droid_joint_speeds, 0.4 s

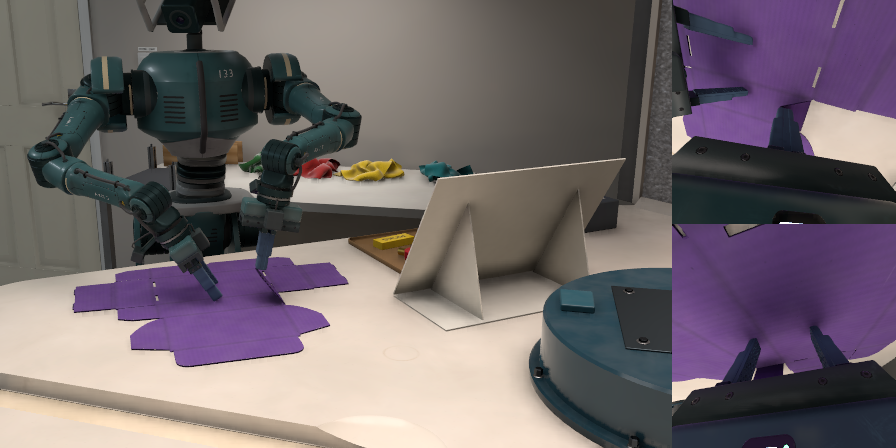R joints 67 23 -79 66 94 -63 -54, 555 -38 18, 1 51 -86, -100 2 0, 70. L joints 79 13 -83 55 87 -79 40, 590 55 71, 1 -21 -98, 1 98 -21, 0. Torso joints 433. Base. Camera 2005 -179 542, -93 25 -27, 26 96 -1

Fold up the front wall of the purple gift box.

[0.00, 0.00, 0.00, 0.00, 0.00, 0.00, 0.00, 0.36, 0.03, 0.44, -0.09, 1.07, -0.02, -0.15, -0.35, 1.00, 0.002, 0.000, 0.000, 0.000]
